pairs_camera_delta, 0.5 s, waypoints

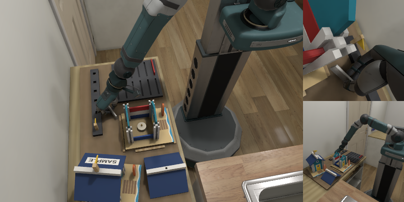R -174 35 985, 3 38 92, -82 54 -20, 12, tips 15 33 124, 22 60 125, 5 60 125. Base. Camera 1741, 1 -56 -83

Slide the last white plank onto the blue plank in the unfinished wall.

position x=+3 y=+0 z=-1 rotation rx=-0.4 ry=-2.3 rz=+0.8 grip=-1 thumb thumb_x=+0 thumb_y=+0 thumb_z=+0 index index_x=+0 index_y=+0 index_z=+0 middle middle_x=+0 middle_y=+0 middle_z=+0 | base forward=+0 left=+0 turn_left=+0.0
